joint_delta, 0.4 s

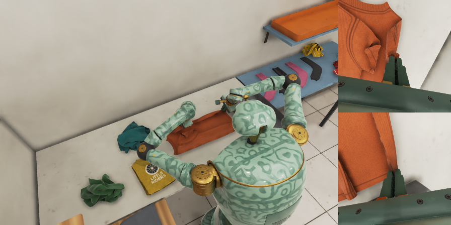R joints 128 42 -112 120 -127 84 -34, 552 -171 849, 36 1 -93, 93 -1 36, 4. L joints 97 36 -64 121 119 -136 36, 538 141 903, 38 0 -93, 93 0 38, 3. Torso joints 158. Base. Camera -184 482 1914, 62 -23 -75, -42 -91 -6

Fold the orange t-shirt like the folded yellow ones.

R498510484559421501568496 L480522479604465494576497 T501 B500500500
